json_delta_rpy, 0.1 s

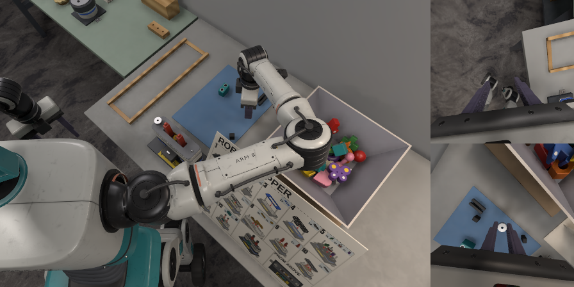R 428 -459 60, 0 0 -100, -98 18 0, 25. L 319 140 119, 0 0 -100, 67 -74 0, 70. Base. Camera -83 -388 900, 42 5 -90, -2 -100 -7

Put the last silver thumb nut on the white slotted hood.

{"right": {"position": {"x": -0.1, "y": -0.1, "z": 7.1}, "rotation": {"roll": 0.0, "pitch": -0.1, "yaw": 3.8}, "grip": 0.00}}
